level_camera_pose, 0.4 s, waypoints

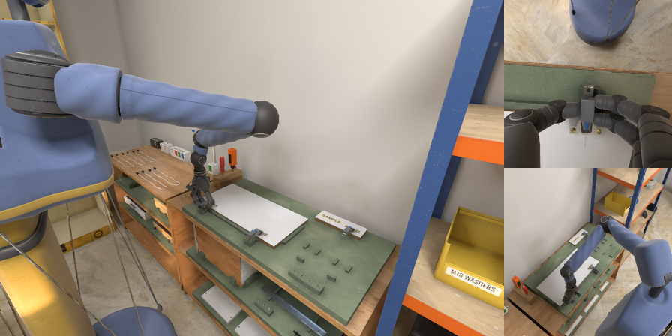R -253 693 1090, 1 100 1, -73 0 69, 14, tips 0 -19 156, 15 17 158, -15 17 158. Base. Camera 751, 0 40 91, 100 1 0
R437673522501600501427500569014t500500500i500500500m500500500 B500500500

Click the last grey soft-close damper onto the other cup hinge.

R437672522501600500427500569000t500522487i500481491m500482491
